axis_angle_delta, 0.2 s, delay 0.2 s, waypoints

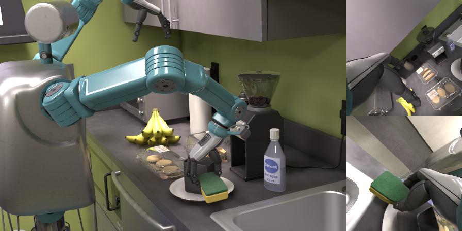R 406 -343 87, 12 7 -99, -98 13 -11, 39, tips 15 15 125, 21 70 126, 4 68 126. L 409 29 466, 0 0 -100, -100 0 0, 96, tips 15 12 123, 21 -106 124, 4 -106 125. Camera -180 -1536 632, 37 89 -26, 92 -40 -5

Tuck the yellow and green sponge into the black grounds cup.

right position: 1.2 3.9 8.1; rotation: 0.73 -0.49 -0.48 35.8; gripper: 2.4; thumb: 0.0 0.7 0.0; index: 0.0 -0.4 0.0; middle: 0.0 -0.2 -0.1
left position: 0.0 0.0 0.0
